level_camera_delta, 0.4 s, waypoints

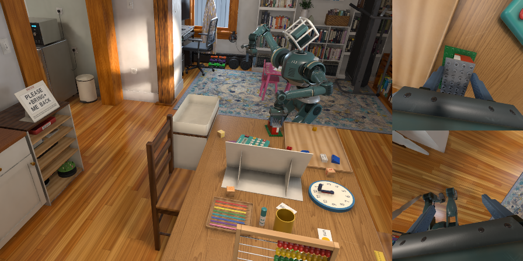R 482 714 2478, 0 100 0, -34 0 94, 110. L 574 951 1783, 0 100 0, -100 0 -1, 63. Base. Camera 1768, 1 49 87, 100 -1 0

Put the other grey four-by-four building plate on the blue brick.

R499500498500500500500 L500500500500500500515 B500500500
